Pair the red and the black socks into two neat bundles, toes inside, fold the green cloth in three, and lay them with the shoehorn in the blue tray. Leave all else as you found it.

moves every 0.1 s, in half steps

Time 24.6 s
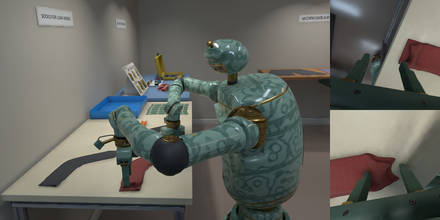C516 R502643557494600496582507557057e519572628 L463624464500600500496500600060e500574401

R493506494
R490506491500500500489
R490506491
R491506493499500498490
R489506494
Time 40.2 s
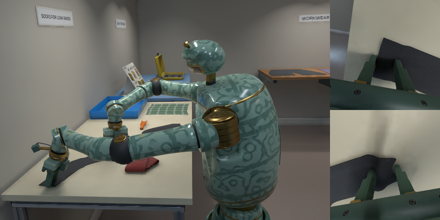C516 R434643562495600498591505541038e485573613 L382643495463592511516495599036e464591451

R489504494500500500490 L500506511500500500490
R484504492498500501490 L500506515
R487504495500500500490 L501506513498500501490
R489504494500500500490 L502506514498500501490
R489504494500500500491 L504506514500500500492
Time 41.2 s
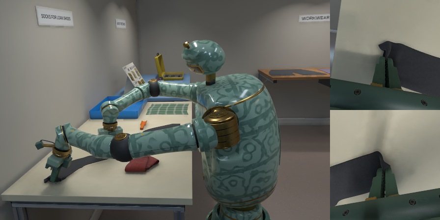C516 R428643559495600498591506540004e482573609 L383642501462592510516495599003e464591455

R510462498 L513458499497498499500
R516438497501498497500 L519430499
R523426499502498495500 L528416499497498497500e496456480
R530420500 L540416498494498492500e497450482
R539422501500500496500 L552420495493496483500
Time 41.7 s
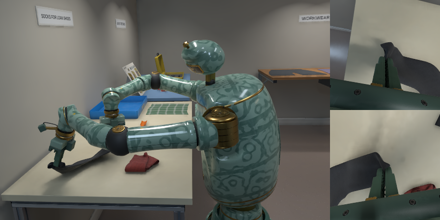C516 R434625559498600499591503541004e484564610 L390623500465594506514499599003e463582449

R553428502498498494500 L568430495494496474500
R562436504495496493500 L576442496495496467500
R573446504495496493500 L580456494496496465500
R578456506495496493500 L578466493496494465500
R578464504493496494500 L574470495498494464500
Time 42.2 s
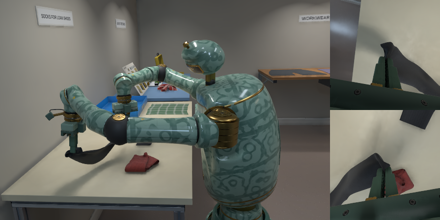C516 R452611559502600494590501544004e493556619 L409610498492600501510500600003e463572446

R569470504494496496500 L568474495498496468500
R558476504496498495500 L555478496497498473500
R545480503496498495500 L542484497498498479500
R525488503 L525490498499498487500
R509496501
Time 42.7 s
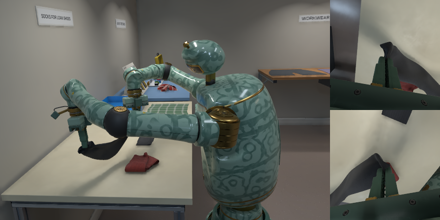C516 R463606560505599491589500546004e499554626 L420606497510600499508500600003e463566446

L502498499
hold
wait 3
B500499500
B499495500
B498489500
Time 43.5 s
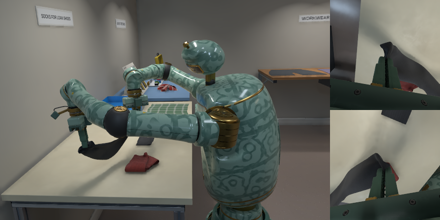C516 R463606560505599491589500546004e499554627 L420606498510599499508500600003e464566447

B496482500
B495475500
B494469500
B492463500
B491458500
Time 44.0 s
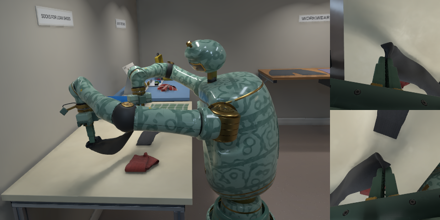C516 R467606575505599491589500546004e504554641 L425606512510599499508500600003e468566461

B490454500
B489449500
B489446499
B488443499
B488441500
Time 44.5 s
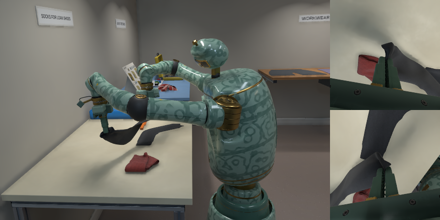C516 R476606602505599491589500546004e512554668 L433606540510599499508500600003e476566488

B488441500
B487441500
B487442500
B488443500
B489446499
